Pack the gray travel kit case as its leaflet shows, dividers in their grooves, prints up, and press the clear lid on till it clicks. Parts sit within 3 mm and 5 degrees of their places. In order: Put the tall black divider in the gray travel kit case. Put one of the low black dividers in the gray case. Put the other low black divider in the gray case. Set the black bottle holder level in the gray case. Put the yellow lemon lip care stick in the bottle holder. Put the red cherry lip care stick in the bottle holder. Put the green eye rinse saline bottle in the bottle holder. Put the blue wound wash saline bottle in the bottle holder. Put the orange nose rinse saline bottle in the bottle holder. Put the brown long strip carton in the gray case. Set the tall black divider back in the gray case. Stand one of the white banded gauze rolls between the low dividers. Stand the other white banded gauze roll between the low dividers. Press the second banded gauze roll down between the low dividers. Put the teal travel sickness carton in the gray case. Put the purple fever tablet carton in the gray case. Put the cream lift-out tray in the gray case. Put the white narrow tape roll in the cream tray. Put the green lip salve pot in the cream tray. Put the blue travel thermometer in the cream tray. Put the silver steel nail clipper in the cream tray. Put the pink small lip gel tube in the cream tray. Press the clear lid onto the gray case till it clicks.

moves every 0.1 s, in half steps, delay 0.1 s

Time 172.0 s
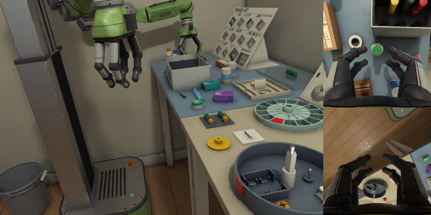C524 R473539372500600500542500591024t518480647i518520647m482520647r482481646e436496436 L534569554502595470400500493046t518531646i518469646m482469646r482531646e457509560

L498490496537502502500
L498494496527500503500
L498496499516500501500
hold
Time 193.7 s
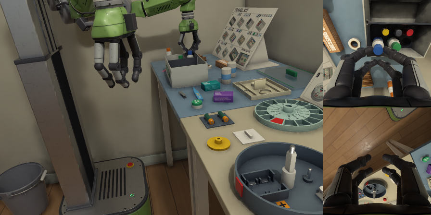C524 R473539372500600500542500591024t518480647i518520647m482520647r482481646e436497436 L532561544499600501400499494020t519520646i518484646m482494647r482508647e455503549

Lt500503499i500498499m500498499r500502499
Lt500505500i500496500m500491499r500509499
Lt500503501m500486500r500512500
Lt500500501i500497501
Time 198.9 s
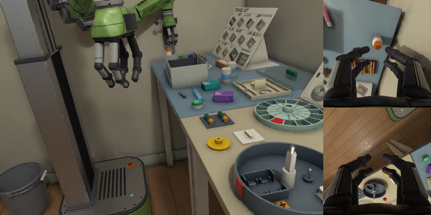C524 R473539372500600500542500591024t518480647i518520647m482520647r482481646e436497436 L511560605499600499469500595034t519525646i518475646m482475647r482525646e445513570

L497526501
L497514501
hold
hold
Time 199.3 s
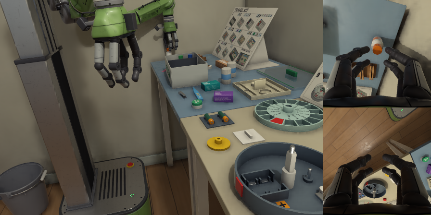C524 R473538372500600500542500591024t518480647i518520647m482520647r482481646e436497436 L511567605500600500469500595034t519525646i518475646m482475647r482525646e444515569

L498498499
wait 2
Lt500496500i500504500m500505500r500495500
hold
Lt500496500i500504500m500505500
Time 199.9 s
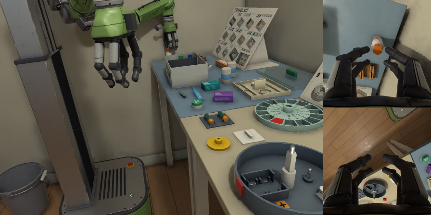C524 R473539372500600500542500591024t518480647i518520647m482520647r482481646e436497436 L511567605500600500469500595033t519525646i518476646m482476647r482524646e444515569

Lt500496500i500504500m500505500r500495500
Lt500496500i500504500m500505500r500495500
Lt500496500i500504500m500505500r500495500
Lt500496500i500504500m500505500r500495500
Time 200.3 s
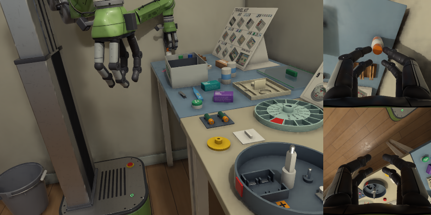C524 R473539372500600500542500591024t518480647i518520647m482520647r482481646e436497436 L511567605500600500469500595022t519519646i518481646m482482647r482518646e444515569

Lt500501500i500499500m500505500r500495500
Li500499500m500505500r500495500
Lm500505500r500495500
Lm500506500r500495500
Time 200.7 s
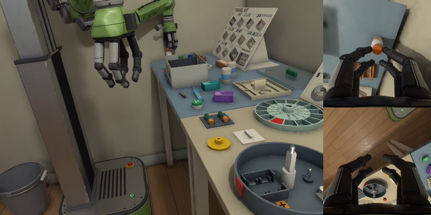C524 R473539372500600500542500591024t518480647i518520647m482520647r482481646e436497436 L511567605500600500469500595022t519519646i518481647m482488647r482512647e444515569

Lm500506500r500495500
Lm500505500r500495500
Lt500497499i500505499m500504498r500496498
Lt500492498i500511496m500510495r500490495
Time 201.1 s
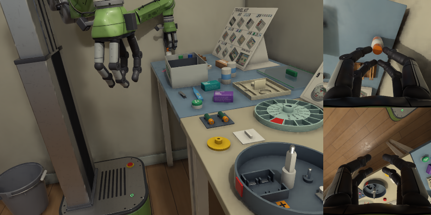C524 R473539372500600500542500591024t518480647i518520647m482520647r482481646e436497436 L511567605500600500469500595022t519519646i518481647m482493647r482508647e444515569

Lt500496500i500504500m500502499r500497499
Lt500498499i500504499m500506498r500495498
Lt500494498i500510497m500512495r500489496
Lt500490496i500517493m500518491r500483492
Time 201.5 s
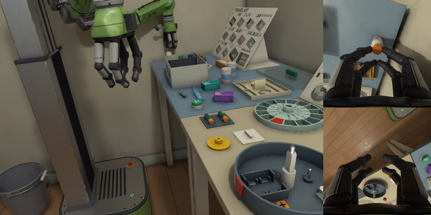C524 R473539372500600500542500591024t518480647i518520647m482520647r482481646e436497436 L511567605500600500469500595019t519517647i518483647m482494647r482507647e444515569

hold
Lt500489496m500518491r500482492
hold
hold
L498472496500504500500r500483491
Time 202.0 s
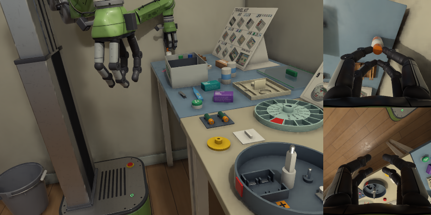C524 R473539372500600500542500591024t518480647i518520647m482520647r482481646e436497436 L511567605500600500469500595017t519517646i518484646m482495647r482506647e444515569

L498444492500510500500
L498422485500518500500e507478497
Re500502500 L496410476500526500500e508466495
L499410461500532500500
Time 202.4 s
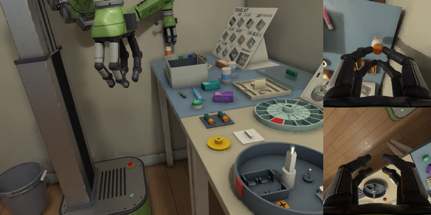C524 R473538372500600500542500591024t518480647i518520647m482520647r482481646e436497436 L511557603501600500476500597017t519517646i518484646m482495647r482505647e444512569

L498420444499536502500
L494444423501540503500
L496466410499542502500
L496486402499542502500
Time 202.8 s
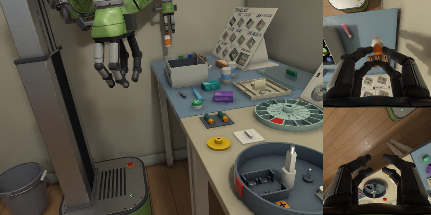C524 R473539372500600500543500591024t518480647i518520647m482520647r482481646e436498436 L511540591501600501502499600017t519517646i518484646m482495647r482505647e443504564

L495496400499542502500
L494500397499540502500
L495500400499538502500
L494500397497540501500
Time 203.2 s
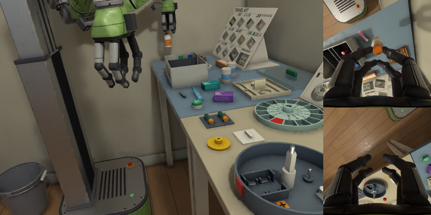C524 R473539372500600500542500591024t518480647i518520647m482520647r482481646e436498436 L511539569500600501533499595017t519517646i518484646m482495647r482505647e439503557

L494500397497542501500
L495500400497544501500
L495500404499548502500
L496502424499552502500
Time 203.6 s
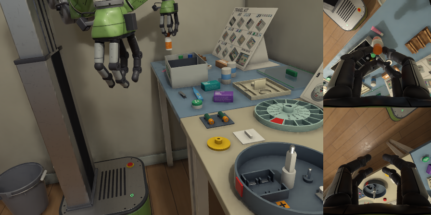C524 R473539372500600500542500591024t518480647i518520647m482520647r482481646e436498436 L510539547500600501560499580017t519517646i518484646m482495647r482505647e438503551

L496508447497548501500
L497530472497530501500
L498552489498512499500
L498562499
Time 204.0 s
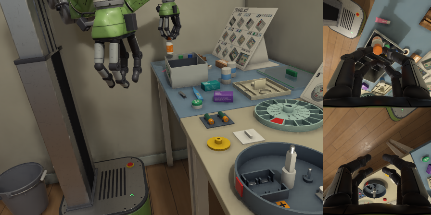C524 R473539372500600500542500591024t518480647i518520647m482520647r482481646e436498436 L510542534499600501583500556017t519517646i518484646m482495647r482505647e439506547

L497560501
L496550502500500500500
L497534501
L499516502
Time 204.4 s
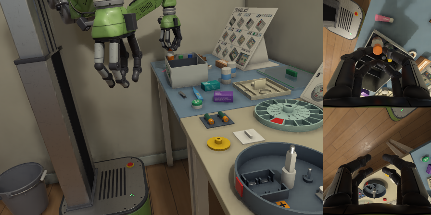C524 R473539372500600500542500591024t518480647i518520647m482520647r482481646e436498436 L510555534499600500583500556017t519517646i518484646m482495647r482505647e438515547

hold
hold
hold
hold
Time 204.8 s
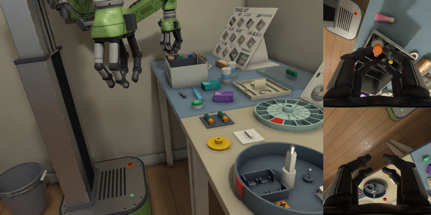C524 R473539372500600500543500591024t518480647i518520647m482520647r482481646e436498436 L510557534499600501583500555017t519517646i518484646m482495647r482505647e437516547

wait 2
L496500502499500497500
L495502504
L498506503
L499508502
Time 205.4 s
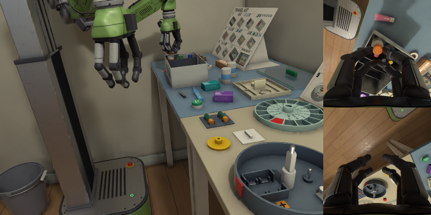C524 R473539372500600500542500591024t518480647i518520647m482520647r482481646e436498436 L509558534501600500583499555017t519517646i518484646m482495647r482505647e436517548

L499510502
L499512502
L498516503
L498516503
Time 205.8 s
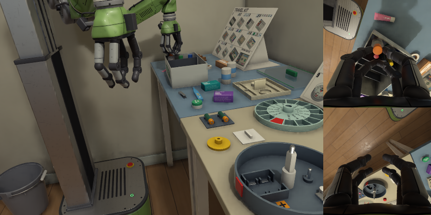C524 R473539372500600500542500591024t518480647i518520647m482520647r482481646e436498436 L510560534500600500583499555017t519517646i518484646m482495647r482505647e436518548

L497510501
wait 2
Lt500491497i500511496m500514494r500487494
Lt500497499i500504499m500505498r500495498
Lt500501500i500499500m500499500r500501500
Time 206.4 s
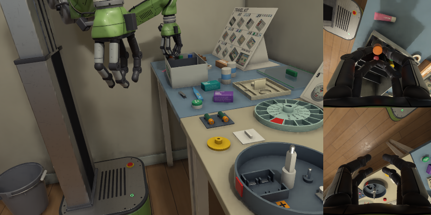C524 R473539372500600500542500591024t518480647i518520647m482520647r482481646e436498436 L510562534501600500583499556017t519517646i518484646m482495647r482505647e436519548

Lt500501500i500499500r500501500
Lt500502500i500499500m500498500r500502500
Lt500502500i500498500r500502500
Lt500506500i500495500m500493500r500507500
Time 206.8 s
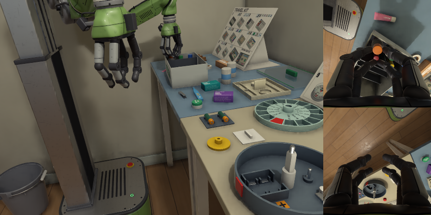C524 R473539372500600500542500591024t518480647i518520647m482520647r482481646e436498436 L510562534501600500583499556021t519519646i518482647m482493647r482508647e436519548

Lt500505500m500488500r500512500
Lt500502500i500498500m500487499r500512499
Lt500498500
Lr500504500
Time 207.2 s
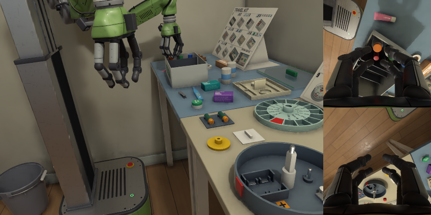C524 R473539372500600500542500591024t518480647i518520647m482520647r482481646e436498436 L510562534501600500583499555029t519524647i518479646m482483647r482517647e436519548

hold
hold
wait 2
L499490502
L499480502
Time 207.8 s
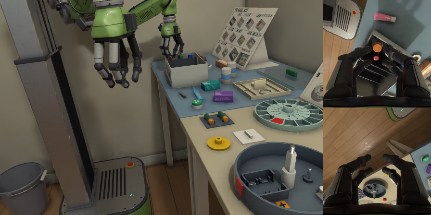C524 R473539372500600500542500591024t518480647i518520647m482520647r482481646e436498436 L510562534501600500583499556027t519522646i518479646m482478646r482521647e436519548

L496470502
L496468502
L499470502
L499476502
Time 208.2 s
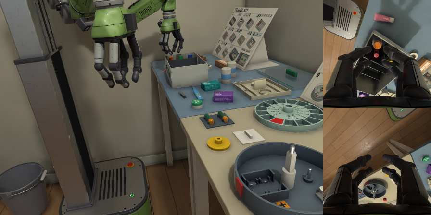C524 R473539372500600500542500591024t518480647i518520647m482520647r482481646e436498436 L510557534501600500583499555027t519522646i518479647m482478646r482521647e437516548

L497486501
hold
hold
hold
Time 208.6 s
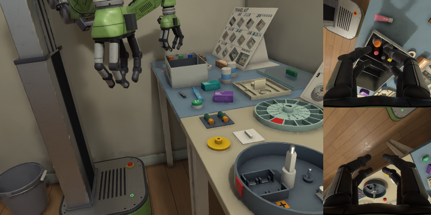C524 R473539372500600500542500591024t518480647i518520647m482520647r482481646e436498436 L510554534501600500583499556027t519522646i518479647m482478646r482521647e437514548

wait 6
L509502513493516496500t500506500i500494500m500495500r500506500
L521508523485532490500t500511500i500488500m500489500r500512500
L528510527479540492500t500513500i500486500m500487500r500514500
L529510528479540492500i500490500
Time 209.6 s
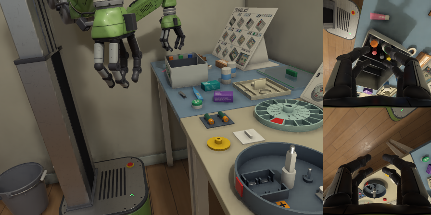C524 R473539372500600500542499591024t518480647i518520647m482520647r482481646e436498436 L512554536503600495589499545037t519527647i518474647m482474646r482526647e438516549

L524508525481532493500
L515504517487522494500
L505500508495512497500
hold
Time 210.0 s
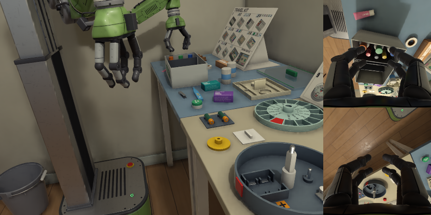C524 R473539372500600500542500591024t518480647i518520647m482520647r482481646e436498436 L518556540505598480597500523055t519536647i518464647m482465646r482536647e441518552

L497498501500500500500
hold
hold
hold
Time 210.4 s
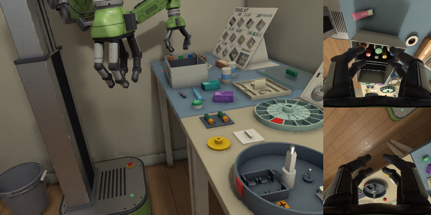C524 R473539372500600500543500591024t518480647i518520647m482520647r482481646e436498436 L518556540505598480598500521056t519536647i518464647m482465646r482536647e441518553

hold
B503500500
B510500500
B520500500
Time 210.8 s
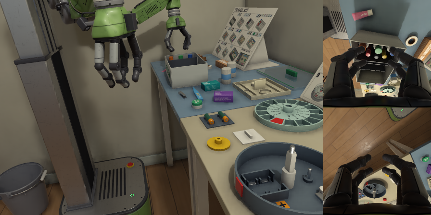C524 R473539372500600500542500591024t518480647i518520647m482520647r482481646e436498436 L518556540505598480598500521056t519536647i518464647m482465646r482536647e442518553

B531500500
B540500500
B547500500
B551499500
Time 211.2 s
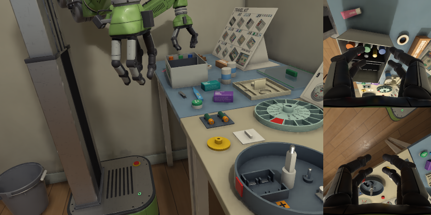C524 R484538374501600500542499591024t518480647i518520647m482520647r482481646e448498438 L529556542505598480598499521056t519536647i518464647m482465646r482536647e454518554

B553499500
B553500500
B551500500
B546500500
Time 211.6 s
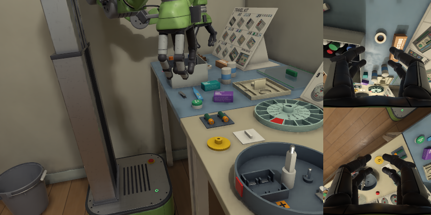C524 R508539376500600500542500591024t518480647i518520647m482520647r482481646e471498441 L553557545504598480598500521056t519536647i518464647m482465646r482536647e477518557

B539500500
B531500500
B521500500
B510500500
